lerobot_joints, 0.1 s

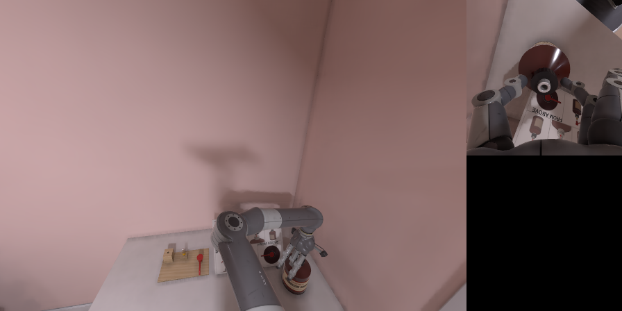R joints -33 74 -79 107 51 89 138, 554 -178 188, 0 0 -100, -57 82 0, 65, tips 0 -45 175, 30 120 161, 0 43 178, -30 123 158. Torso joints 873. Base. Camera 33 157 979, 92 0 -39, 0 -100 0
{"j1.pos": -33.0, "j2.pos": 73.9, "j3.pos": -78.8, "j4.pos": 107.3, "j5.pos": 51.0, "j6.pos": 89.3, "j7.pos": 138.0, "grip.pos": 43, "thumb_x.pos": 0.0, "thumb_y.pos": -45.4, "thumb_z.pos": 175.3, "index_x.pos": 30.3, "index_y.pos": 119.7, "index_z.pos": 161.4, "middle_x.pos": 0.0, "middle_y.pos": 43.0, "middle_z.pos": 177.7, "ring_x.pos": -30.3, "ring_y.pos": 123.1, "ring_z.pos": 158.4, "t1.pos": 873.1, "forward.pos": 0.0, "left.pos": 0.0, "turn_left.pos": 0.0}

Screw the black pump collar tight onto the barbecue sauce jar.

{"j1.pos": -31.8, "j2.pos": 69.2, "j3.pos": -75.0, "j4.pos": 107.5, "j5.pos": 49.7, "j6.pos": 83.3, "j7.pos": 118.3, "grip.pos": 43, "thumb_x.pos": 0.0, "thumb_y.pos": -46.6, "thumb_z.pos": 175.3, "index_x.pos": 30.3, "index_y.pos": 122.7, "index_z.pos": 158.4, "middle_x.pos": 0.0, "middle_y.pos": 43.4, "middle_z.pos": 177.8, "ring_x.pos": -30.3, "ring_y.pos": 124.3, "ring_z.pos": 157.2, "t1.pos": 873.2, "forward.pos": 0.0, "left.pos": 0.0, "turn_left.pos": 0.0}
